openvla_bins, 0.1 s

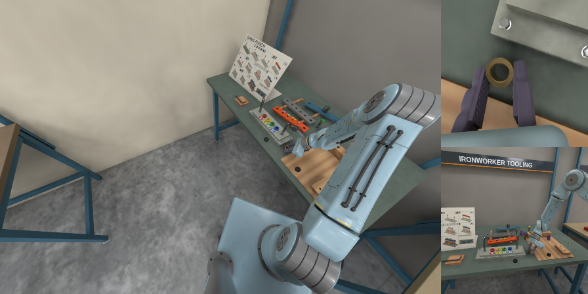R 380 -4 819, -51 17 85, 54 -71 46, 26. Camera 699, 0 -54 -84

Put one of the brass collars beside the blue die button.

128 122 118 128 128 128 5
